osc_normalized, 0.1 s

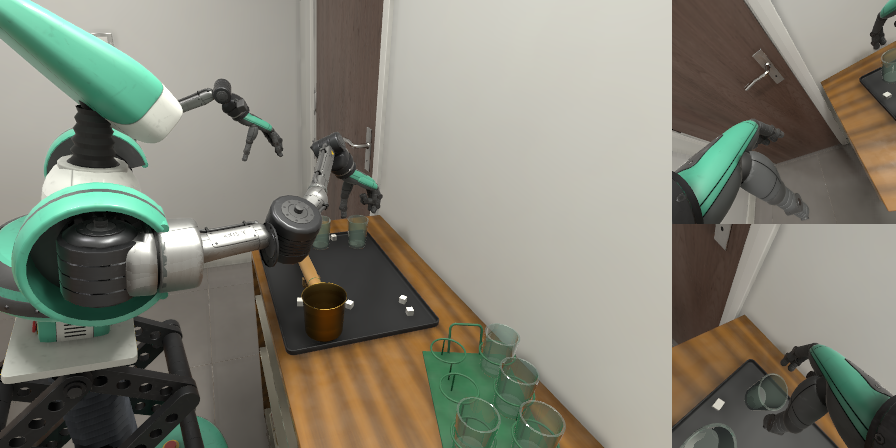R 662 94 933, 0 0 -100, 100 3 0, 76, tips 15 1 124, 24 92 125, 6 92 125, -10 41 66, -22 39 60. L 504 417 1022, 0 0 -100, -100 -7 0, 96, tips 15 12 123, 21 -104 125, 4 -107 126, -13 -107 122, -28 -103 103. Base. Camera 118 -775 1387, 43 79 -44, 88 -47 2

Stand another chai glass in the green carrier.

[-0.002, 0.001, 0.001, 0.000, 0.000, 0.000, -0.57, 0.000, 0.000, 0.000, 0.000, 0.000, 0.000, 0.000, 0.000, 0.000, 0.000, 0.000, 0.000, 0.000, 0.000, 0.000, 0.000, 0.000, 0.000, 0.000, 0.000, 0.000, -1.00, 0.000, 0.000, 0.000, 0.000, 0.000, 0.000, 0.000, 0.000, 0.000, 0.000, 0.000, 0.000, 0.000, 0.000, 0.000, 0.000, 0.000, 0.000]
